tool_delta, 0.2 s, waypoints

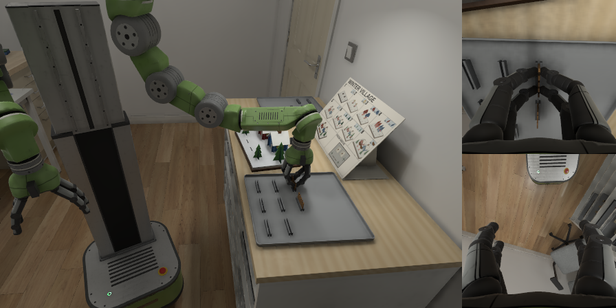R -433 517 467, 0 100 0, 89 0 46, 126, tips 18 -74 147, 18 74 147, -18 74 147, -18 -74 147. L 246 630 752, 0 100 0, 100 0 8, 0, tips 19 7 147, 18 -8 147, -18 -8 147, -18 8 147. Base. Camera 1524, 1 57 82, 100 -3 0

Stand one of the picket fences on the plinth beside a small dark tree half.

R500500500 L500500500t500475485i500533478m500534477r500468478 B500500500
